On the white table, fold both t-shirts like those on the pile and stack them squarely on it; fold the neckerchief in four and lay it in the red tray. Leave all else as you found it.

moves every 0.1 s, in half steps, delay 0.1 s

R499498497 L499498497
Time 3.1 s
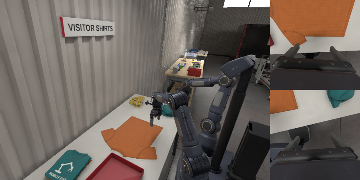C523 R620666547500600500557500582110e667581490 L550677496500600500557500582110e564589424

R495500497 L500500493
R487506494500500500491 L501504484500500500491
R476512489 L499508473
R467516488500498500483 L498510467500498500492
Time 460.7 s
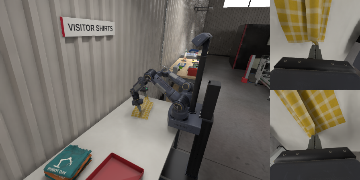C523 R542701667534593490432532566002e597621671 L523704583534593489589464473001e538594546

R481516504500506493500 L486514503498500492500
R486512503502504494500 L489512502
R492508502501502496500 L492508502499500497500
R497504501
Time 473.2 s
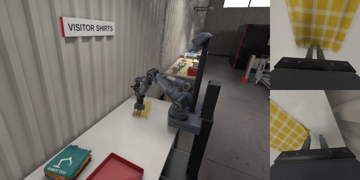C523 R514711688495600502440496580030e590632667 L521721589498600500598502480012e546594559

L501502498
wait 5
L501500498
L501502498
hold
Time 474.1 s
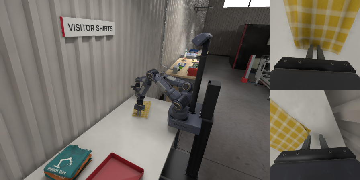C523 R514711688495600502440496580030e590631667 L521722589498600501598502480012e545594559

L501500498500500500507
L498500499
L496502499500500500514
L494502498
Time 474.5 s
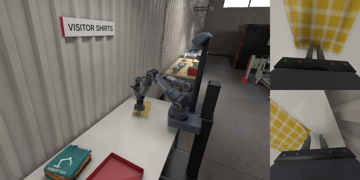C523 R514711688495600502440496580030e590631667 L521722589498600500598502480013e545595559

L493502500500500500513
L493500500
L494500501502502501507
L494500501
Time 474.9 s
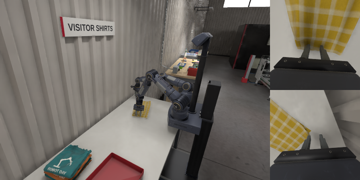C523 R514711688495600502440496580030e590631667 L519723589498600500598502480040e544596559

L493502500500500500506
L493502500
L493502500500500500507
L493500500
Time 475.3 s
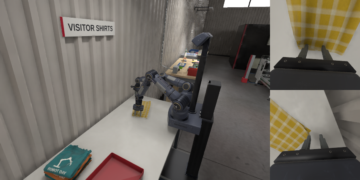C523 R514711688495600502440496580030e590632667 L517723590498600501598502480053e543596558

L494500498502500501507
L493502500
L493500500500500500506
L493500500
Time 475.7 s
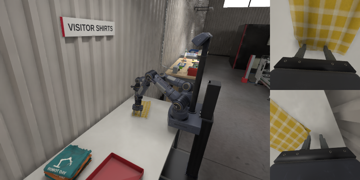C523 R514711688495600502440496580030e590632667 L516723590498600501598502480066e542597558

L493500500500500500507
L493500500
L493500500502500501507
L493500500
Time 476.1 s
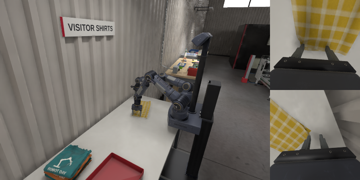C523 R514711688495600502440496580030e590632667 L514723590499600501598501479080e542598557

L493500500499500502507
L493502500
L494500498
L496500499502498501500
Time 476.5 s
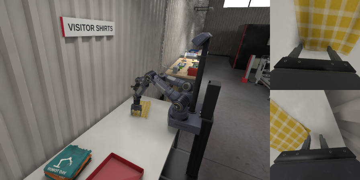C523 R514711688495600502440496580030e590631667 L513723591498600500598502479088e541599557

hold
hold
R503496492 L501496498
R504494486 L501492498
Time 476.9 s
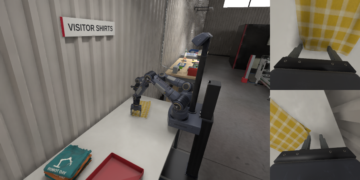C523 R514711688495600502440496580030e590631667 L512723591498600501598502480088e541598557

R505492482 L501484498
R506494477 L501478498
R506492473 L501474498
R507490468 L501472498
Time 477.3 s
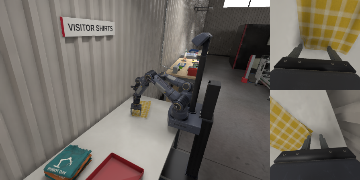C523 R514710684495600502440496580030e592628668 L512719591498600501598502480088e542595556

R507490464e507492504 L501474498
R507488457 L501476498500502500496
R506488451 L501482498500510500500
R505488448 L498484499500518500491
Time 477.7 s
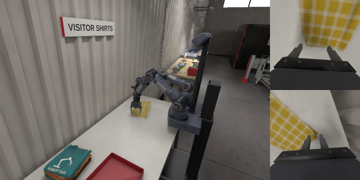C523 R515708676495600502440495580030e593624669 L512714591498600501598502479088e544592554

R504490450 L496488499500520500500
R504490447 L493488500500522500490
R502490446 L488488499500522500500
R500490445 L486488500500524500496
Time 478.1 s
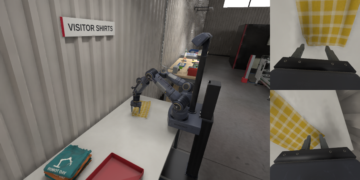C523 R516706666495600502440495580030e593620667 L510712591498600501593502464074e542592551

R500492445 L484488502500524500500
R501494448 L481490504500522500495
R500496450 L479490503500522500500
R497496447500500500504 L474490502500522500496
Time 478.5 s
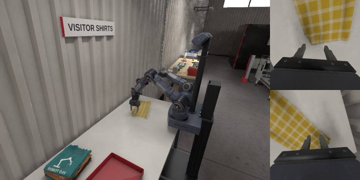C523 R516705653495600502440495580030e591617664 L506710592499600501585502447065e540593549

R496496445500504500500e482502483 L472490503500522500500
R496498445498508499500 L471492504500522500495
R495498446499510497500 L468492505500522500500
R495500446499512497500 L465492506500522500495
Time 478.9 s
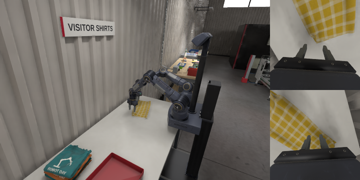C523 R514704642496600502444496582034e587616660 L499708593499600501575501434056e537597547

R493500445498512499500 L462492506500522500500
R492500444498512499500 L461494508499522502496
R490498443499512497500 L458494506499524502500
R490500443499512497500 L455494506500524500495
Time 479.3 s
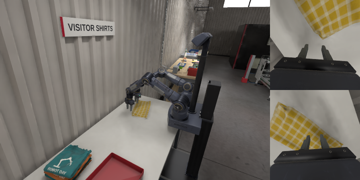C523 R512705632497600501450497587034e582616654 L492707594499600500564501423047e534602547

R489500447498512499500 L452494507500522500500
R490502450498510499500e481516475 L451496508500522500496
R490500457498508499500e481516475 L450496510500522500500
R492502461498508499500 L453496509500520500500
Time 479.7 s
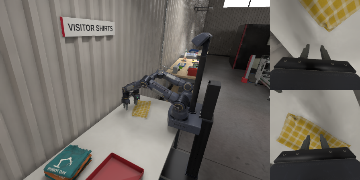C523 R510705621499600501457499590034e578618648 L481706596500600500550500414038e530611548

R493500467500508500500 L457496507499518502500
R494500472500506500500 L463498504499516502496
R496500481498504499500 L473498504502512501500
R498502484 L481498504502508501500
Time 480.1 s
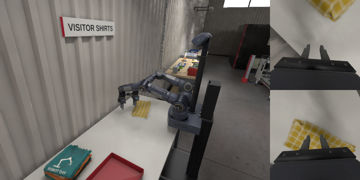C523 R508705614499600500462500592034e575619644 L472706598500600500539500408034e528620550

R499500490500502500500
hold
L503498499
L503498499500500500500
